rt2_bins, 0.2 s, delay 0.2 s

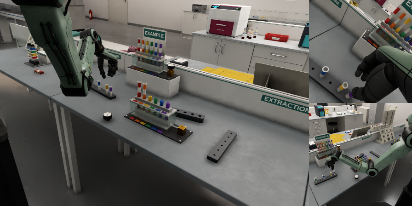R 525 480 143, 0 0 -100, 98 20 0, 26, tips 19 33 149, 31 79 150, 8 79 150, -13 48 79. Base. Camera -93 -591 587, 61 65 -45, 75 -66 5

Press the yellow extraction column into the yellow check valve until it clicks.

0 128 129 118 128 128 128 196 128 128 128 128 128 128 128 128 128 128 128 128 128 128 128
